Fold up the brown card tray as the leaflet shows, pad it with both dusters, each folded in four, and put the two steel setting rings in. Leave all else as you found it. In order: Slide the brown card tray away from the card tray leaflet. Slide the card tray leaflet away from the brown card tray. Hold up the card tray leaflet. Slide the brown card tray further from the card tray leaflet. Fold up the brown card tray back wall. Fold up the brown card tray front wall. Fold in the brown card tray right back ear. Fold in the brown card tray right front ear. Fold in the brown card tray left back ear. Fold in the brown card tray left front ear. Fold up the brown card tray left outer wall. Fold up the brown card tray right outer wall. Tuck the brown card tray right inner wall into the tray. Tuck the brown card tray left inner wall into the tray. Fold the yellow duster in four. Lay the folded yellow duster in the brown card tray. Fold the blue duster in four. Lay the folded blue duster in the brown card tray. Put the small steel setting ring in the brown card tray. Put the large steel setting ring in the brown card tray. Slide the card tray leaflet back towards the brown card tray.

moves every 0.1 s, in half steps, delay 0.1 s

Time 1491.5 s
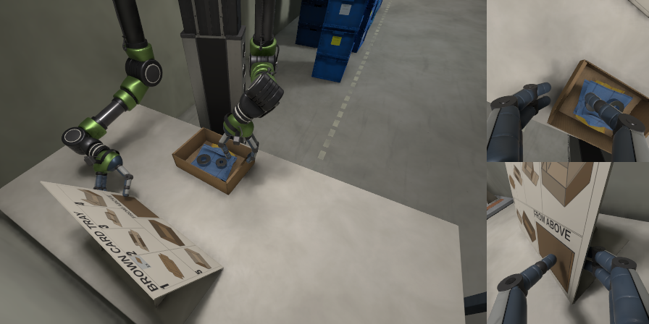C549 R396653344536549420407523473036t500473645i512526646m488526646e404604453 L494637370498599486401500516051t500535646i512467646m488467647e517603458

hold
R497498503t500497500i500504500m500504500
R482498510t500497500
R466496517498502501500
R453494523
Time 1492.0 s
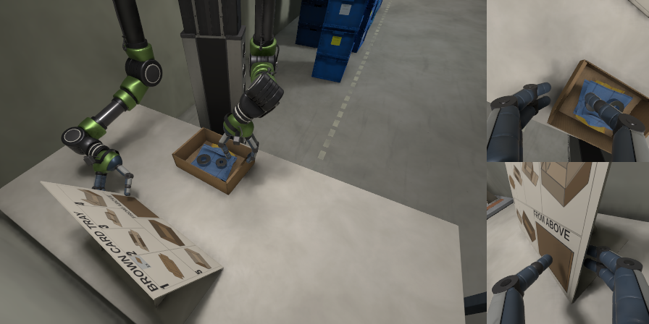C549 R395653344536549420407523473047t500467645i512531647m488531646e404604453 L494637370498599486401500516051t500535646i512467646m488467647e517603458

R452492526500502500500
R453490525501502502500
R459490523
R465488522501502502500
R471488522501502502500
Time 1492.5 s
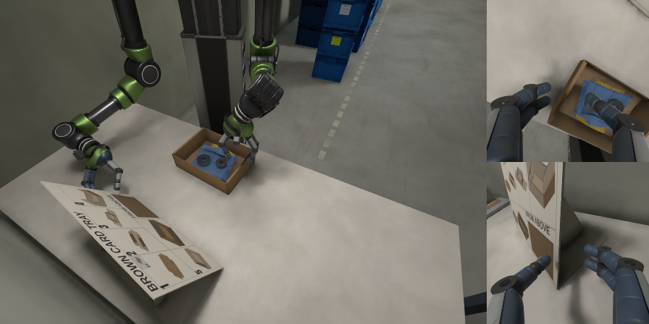C549 R384652349534548419406522474049t500466645i512532647m488532646e403604452 L494637370498599486401500516051t500535646i512467646m488467647e517603458

R476486518
R484486516501502502500
R491482511507506502500
R497482509514508504500
R501480510521510506500
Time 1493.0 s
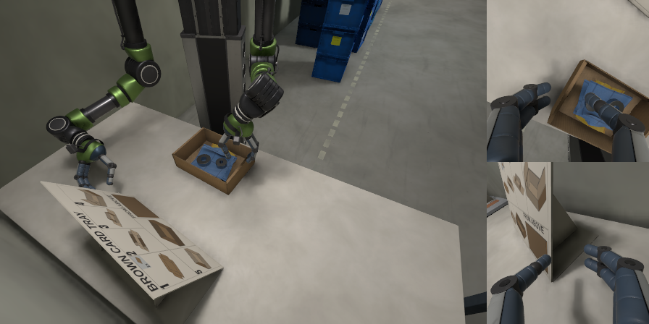C549 R380649353531551420405522477049t500466645i512532647m488532646e404604454 L494637370498599487401500516051t500535646i512467646m488467647e517603458

R506478513521508508500
R510476520523508507500
R514474523521508506500
R515472527523510505500
R517472528521510506500
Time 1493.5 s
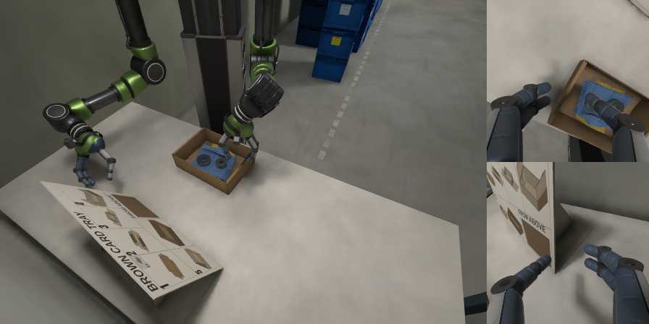C549 R381644356523565428403520487049t500466645i512532647m488532646e409604459 L494637370498599487401500516051t500535646i512467646m488467647e517603458

R520470531521508508500
R524468535521508508500
R527466540523508505500
R528466542523508505500
R530466543521508506500
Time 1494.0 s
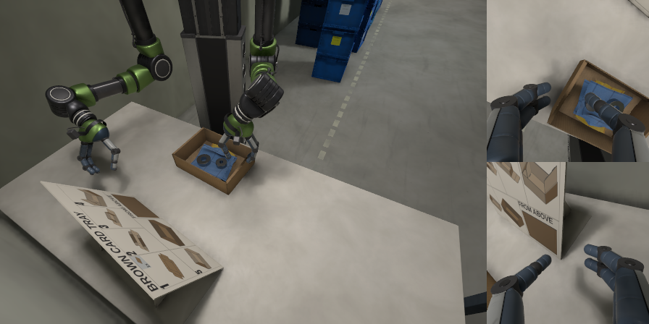C549 R385638363515578439401516497049t500466645i512532647m488532646e414604465 L494637370498599487401500516051t500535646i512467646m488467647e517603458

R533464544521508506500
R534462548523510505500
R533462546521508506500
R523474533514506504500
R512486517507502502500
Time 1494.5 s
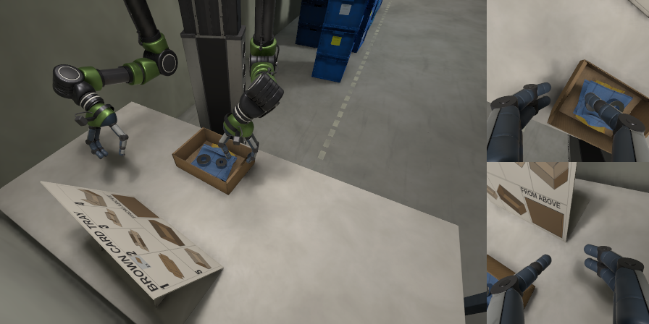C549 R392631373507587451401510505049t500466645i512532647m488532646e417603472 L494637370498599487401500516051t500535646i512467646m488467647e517603458

hold
hold
hold
hold
Rt500496500i500505500m500505500 L499498503t500504500i500496500m500496500
